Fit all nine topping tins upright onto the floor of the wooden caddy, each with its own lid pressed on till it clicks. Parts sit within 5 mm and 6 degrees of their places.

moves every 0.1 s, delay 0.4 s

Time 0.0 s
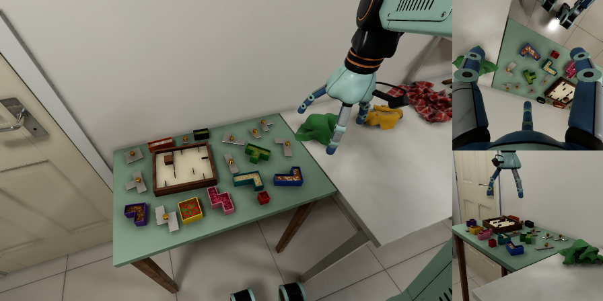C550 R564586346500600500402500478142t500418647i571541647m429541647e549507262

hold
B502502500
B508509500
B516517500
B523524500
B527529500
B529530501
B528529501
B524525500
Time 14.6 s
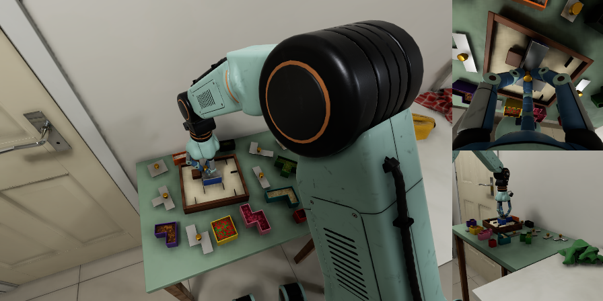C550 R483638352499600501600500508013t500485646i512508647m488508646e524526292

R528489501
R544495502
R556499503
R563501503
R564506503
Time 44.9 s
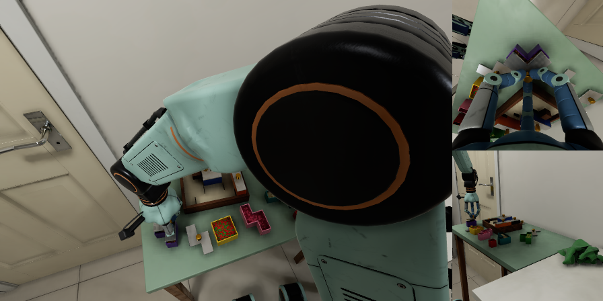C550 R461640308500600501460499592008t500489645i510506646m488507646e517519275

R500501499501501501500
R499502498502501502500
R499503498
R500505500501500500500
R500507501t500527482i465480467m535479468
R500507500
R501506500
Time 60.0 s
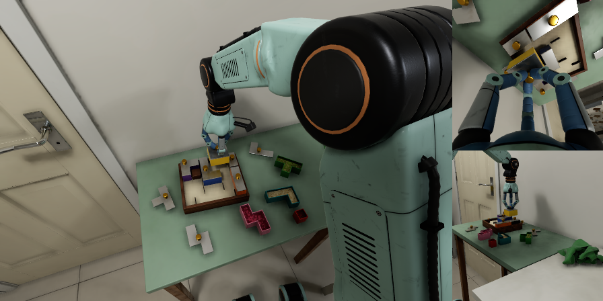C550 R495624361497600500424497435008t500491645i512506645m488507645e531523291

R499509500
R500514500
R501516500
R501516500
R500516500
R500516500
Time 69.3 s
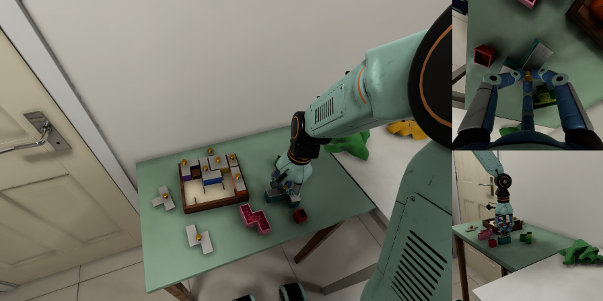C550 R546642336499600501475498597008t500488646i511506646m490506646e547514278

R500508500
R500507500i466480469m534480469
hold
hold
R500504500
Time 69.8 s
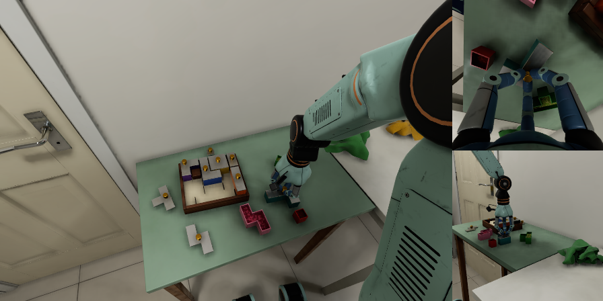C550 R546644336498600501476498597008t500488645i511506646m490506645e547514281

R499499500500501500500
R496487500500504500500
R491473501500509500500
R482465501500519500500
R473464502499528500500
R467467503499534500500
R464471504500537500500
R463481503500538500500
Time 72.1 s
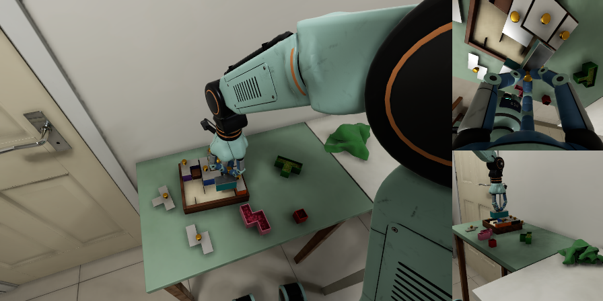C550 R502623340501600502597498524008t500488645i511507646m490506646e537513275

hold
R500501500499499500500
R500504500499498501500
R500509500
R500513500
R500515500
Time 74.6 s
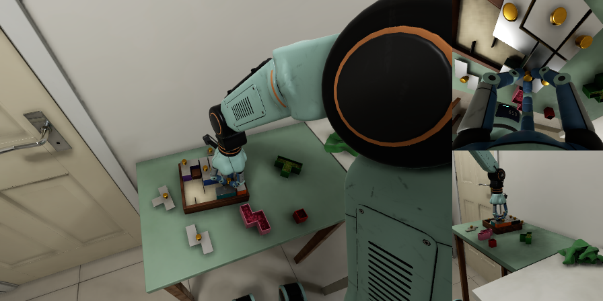C550 R502638340500600502597500526014t500485646i513508646m487507646e534517282

R482496468499499500500
R475499456499498500500
R470501448499498500500
R469506445499498500500
R471513448499498500500
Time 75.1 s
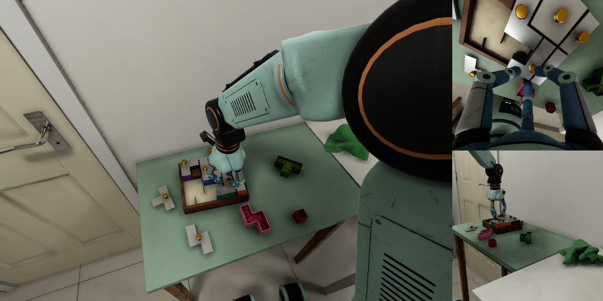C550 R500632336500600502597500526027t500479646i519511647m481511646e535514277

R478520460499498500500
R485524474
R492520487
R497512496
R500505499
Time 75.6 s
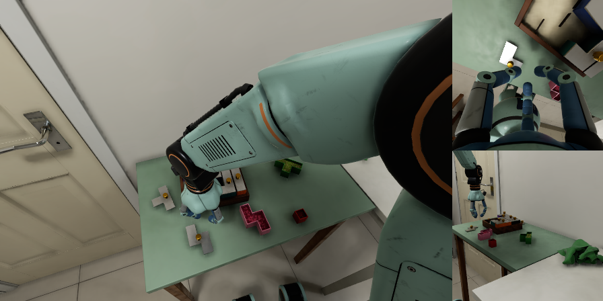C550 R484634309500600501595499530027t500479647i519511647m481511646e533511269

hold
hold
hold
hold
R500505500
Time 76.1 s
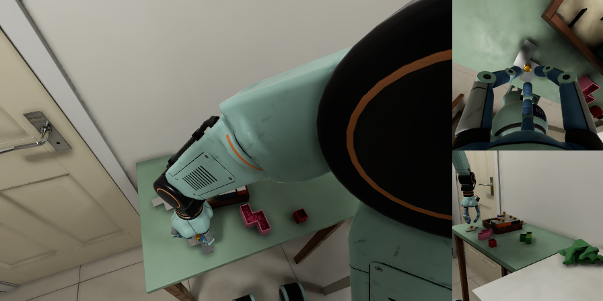C550 R480643302500600500595500531027t500479647i519511647m481511646e527514271

R500510500
R500513500
R500514500
R500512500
R500508500
hold
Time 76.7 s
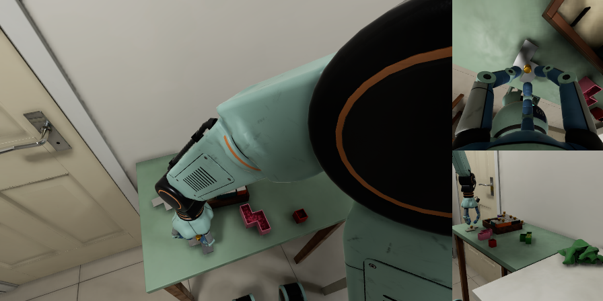C550 R480645302500600500595500531027t500479647i519511647m481511646e526514272

R500501500
hold
hold
Rt500505500i495497500m503498501
R500501500
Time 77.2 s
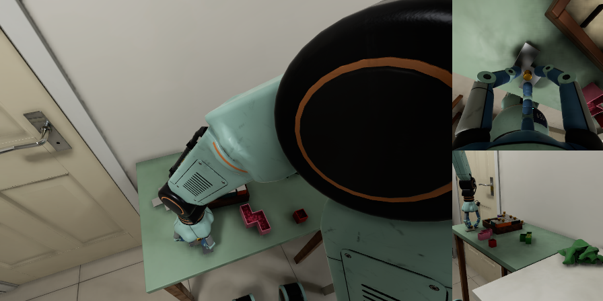C550 R480650302500600500595500531027t500479647i519511647m481511646e523517275

R500502500t500505500i495497500m504498500
Rt500505500i495497500m505497500
R500501500t500505500i495497500m505497500
Rt500505500i495497500m505497500
R501498500t500501499i498499499m501499499
R503494501t500512494i484491490m515491491
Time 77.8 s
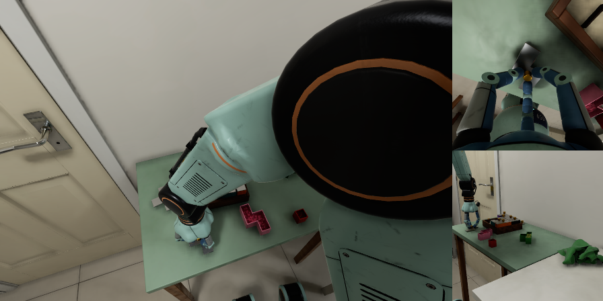C550 R480651302500600500595500531017t500484647i514508647m484509647e523517275

R509484506t500523486i471483477m528484478
R517475511t500530479i464479466m536479467
R530476515
R540481519t500526483i468481472m532481473
R547489520t500522486i471483476m529483477
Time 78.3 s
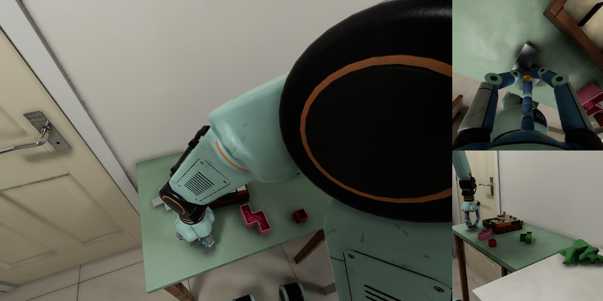C550 R481649302500600500595500531010t500487647i511507647m488507647e524516274

R551496517t500525483i468481472m532481473
R550499513500501499500t500528480i465479467m535480468
R548500510
R536502506
R523503503t500527481
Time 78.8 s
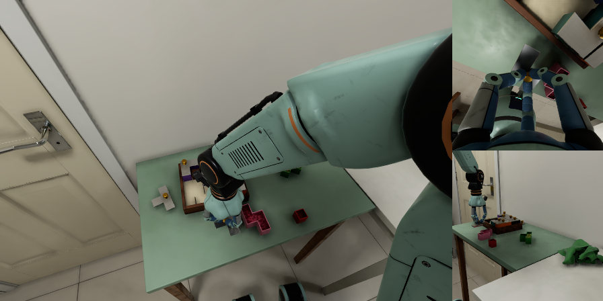C550 R501639311499600500595501531009t500489646i510506646m488507646e537510268

R511504502
R503503501t500523486i470482475m530482476
R501502500t500519488i474484479m526484480
hold
R500500500
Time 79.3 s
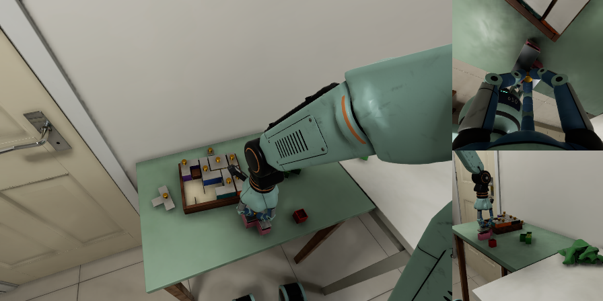C550 R521639315500600500595500530008t500489645i510506646m488507646e543509266

hold
hold
R499501500501501499500
R498502500502502498500
R499504500
R500506500
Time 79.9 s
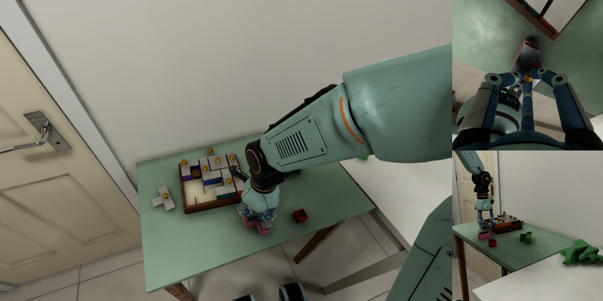C550 R521640315500600500595500530009t500488646i510506646m488507646e543509266

R500506500
R500506500
R500506500
R500506500
R500507500t500522487i472484478m528484478
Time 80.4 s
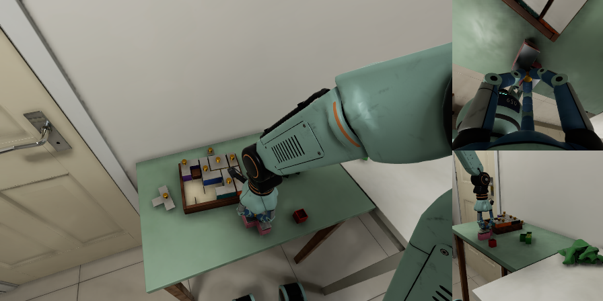C550 R521642315502600502596498528009t500488646i510506646m488507646e542510267

R500508500t500524485i469483475m531482475
R500508500t500527482i467481470m534481470
Rt500528481i466480468m535480469
hold
hold
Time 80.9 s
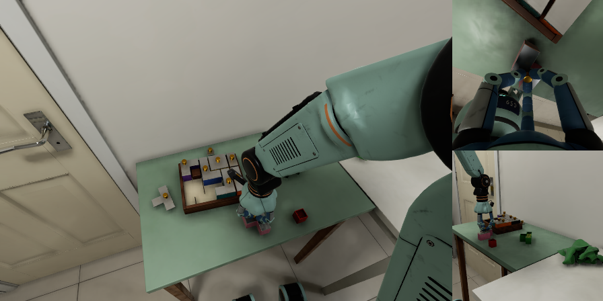C550 R521644316502600502596498528009t500489645i510506646m488507646e541510270

R500504500
R500499500500500500500
R497488501500497500500
R493475503500492500500t500526483i468481472m533481473
R486467508500483500500t500521487i473485479m527485480
R480465512500474500500t500520488i474485480m526485481
R474466515499467500500t500523486i471483476m530483477
R472470516499464500500t500526483i468481472m532481473
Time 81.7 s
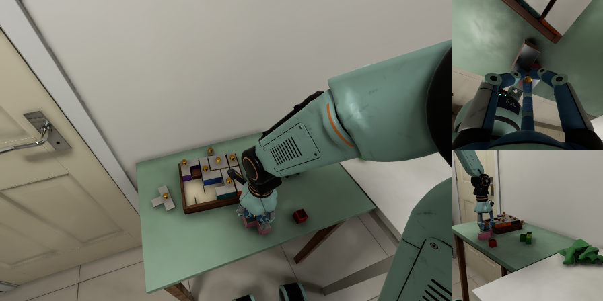C550 R520642315502600502595497530008t500489645i510506646m488507646e542510268

R471480517500463501500t500528481i465480468m535480469
R471490517500463501500t500528480
R470496517500463500500
R471499517500464500500
R472500516500465501500
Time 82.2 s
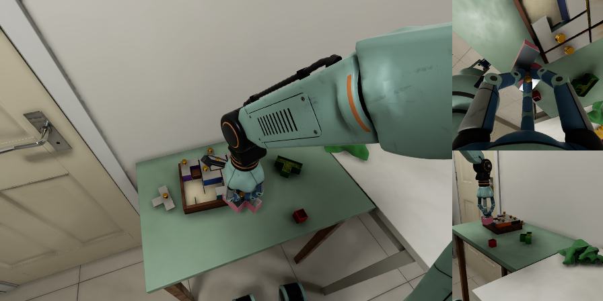C550 R509624322501600503569497572008t500488646i510506646m488507646e544508262

R474501515500467501500
R481502511501475501500
R488503507501485500500
R495503503500493500500
hold
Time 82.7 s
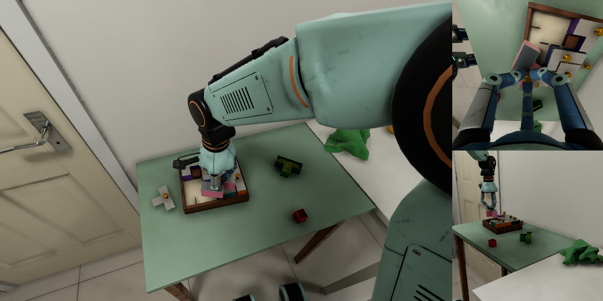C550 R493621331499600502507498600008t500489645i510506646m488507646e537512271

R500501500
hold
hold
hold
hold
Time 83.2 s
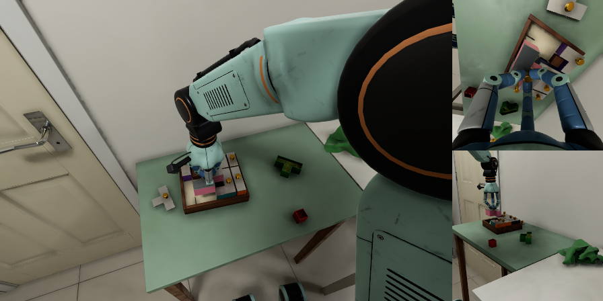C550 R487623335499600502480497598008t500489645i510506646m488507646e533514275

R500501500
R500504499
R500509499
R500514500501500500500
R500516501
R500516500
R500516500
R500516500
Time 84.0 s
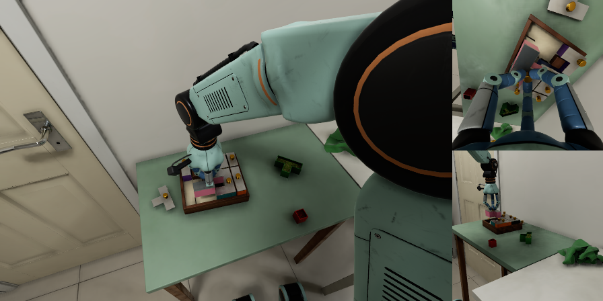C550 R487625334499600502480497598008t500489645i510506646m488507646e532514276

R500513500
R500509500
R500508500
R500507500
hold
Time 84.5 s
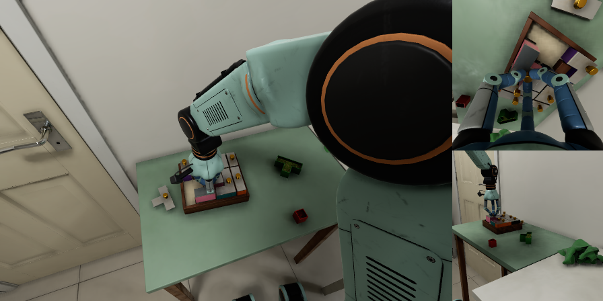C550 R487634335499600503480497598008t500489645i510506646m488507646e530517280

hold
Rt500515492i480488487m520488487
Rt500499500i499500500m501500500
R500501500t500498500i502501500m498501500
R500500500t500496500i503502500m497502500
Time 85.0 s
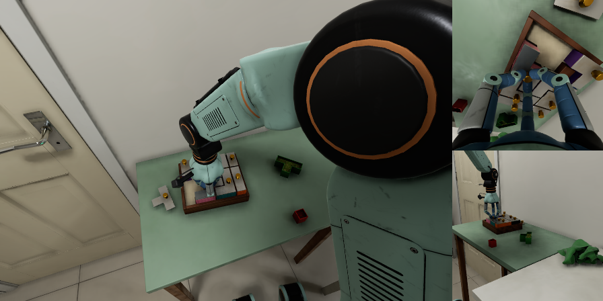C550 R487638335499600503480496598008t500489645i510506646m488507646e528518281

R500498500t500493500i507504500m495503500
R500494500t500492501i508504500m494503500
R500488501t500495501i505503500m496502500
R500484504500501500500m499501500
R500487515500503500500
R499494528500504500500
R498499542499506500500
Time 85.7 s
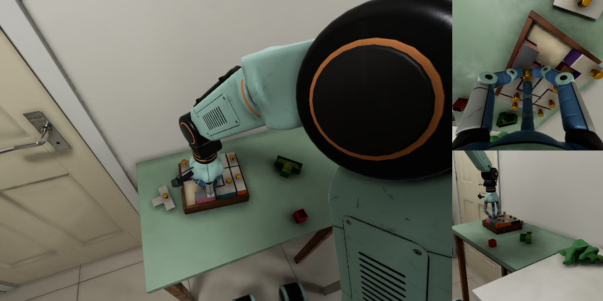C550 R487636335499600503480497598023t500481646i516510646m483510646e529518281

R497500552500508500500
R498501558501509500500
R498502559501510500500
R498508556501509500500
R498516550501508500500
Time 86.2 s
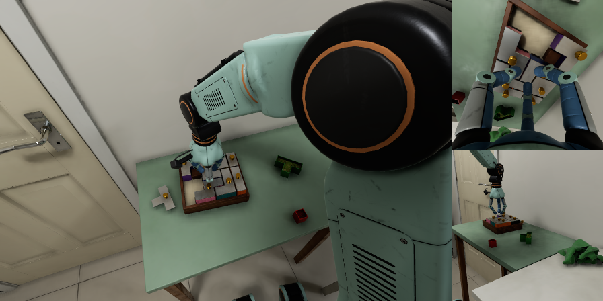C550 R486631346499600503487497599027t500479646i519511646m482511646e528520285

R499522537501506500500
R499523523501504501500
R499517511
R500509504
R500504500
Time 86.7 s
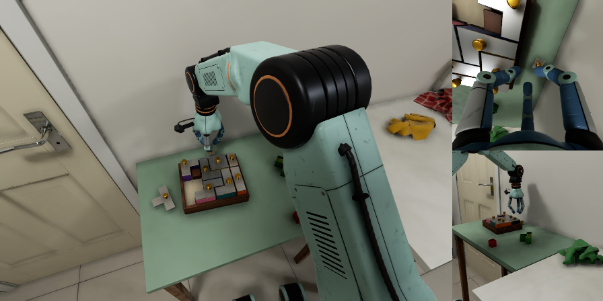C550 R486635377499600503504497600027t500479646i518511646m482511646e522538304

hold
hold
hold
hold
R500505500
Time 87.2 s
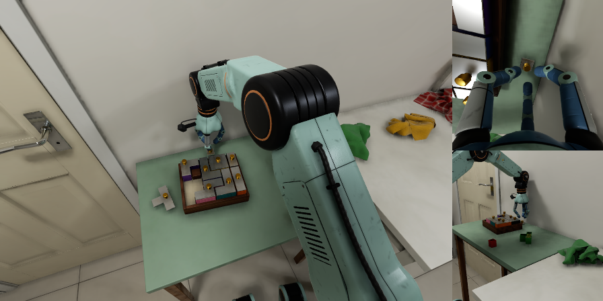C550 R486642383499600503507497600027t500479646i518511646m482511646e521545309

R500510500500500499500
R500514500
R499514500
R500512500
R500508500
R500504500
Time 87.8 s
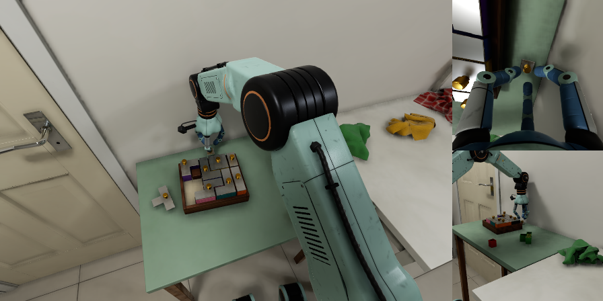C550 R486645383499600503507497600027t500479646i518511646m482511646e520546310

hold
hold
R500500500t500505500i496497500m503498500
R500501500
R500502500t500505500m503498500
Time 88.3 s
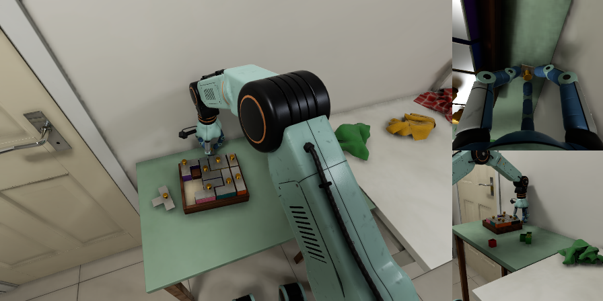C550 R485650383500600503507497600027t500479646i518511646m482511646e520548311

Rt500505500i496498500m504498500
R500501500t500505500i496498500m504498500
Rt500505500i496498500m504498500
R500498500t500501500i496497500m501499500
R500493499t500511494i486492492m513492492
R502482498t500522486i473484479m527484480
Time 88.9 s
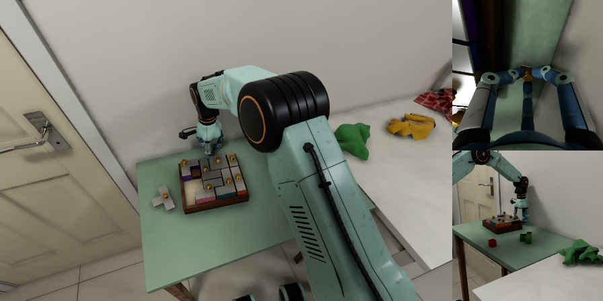C550 R485650383500600503507497600017t500485647i515508647m485509646e520549311

R506471496t500530479i465480467m535480468
R515465489500499500500t500528480
R524465482i467482470m534480470
R531470476499498500500
R536476472
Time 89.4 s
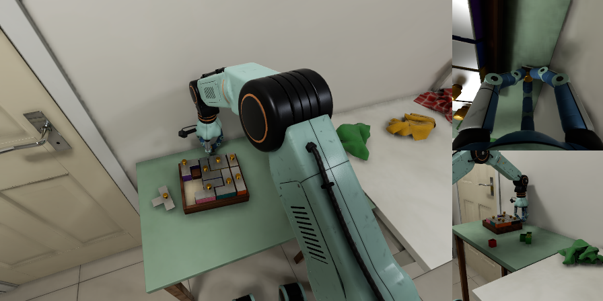C550 R486647383499600504507496600010t500489646i511506646m487507646e520546310

R538486470499498499500
R539495469499498499500
R538499467500498500500
R539500465500498500500
R540500464499498499500
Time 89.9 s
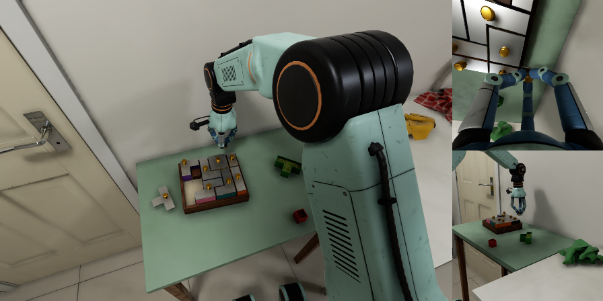C550 R499630372499600504505496600008t500490645i511505646m488508645e530529298

R540500463499498499500
R540500462499498499500t500526482i466483470
R540500461
R541500459499498499500
R541501458
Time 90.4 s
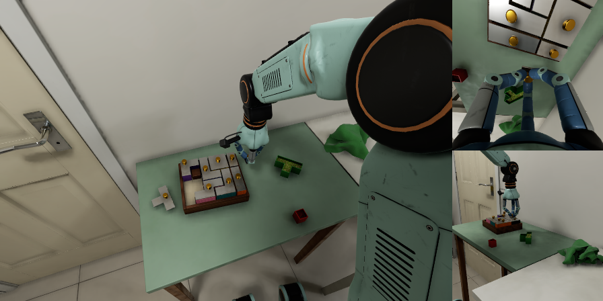C550 R521629354499600504501496600008t500490645i511505646m488508645e540516283

R539507458499498500500
R537514461
R529521470500499499500
R518524480
R509519490
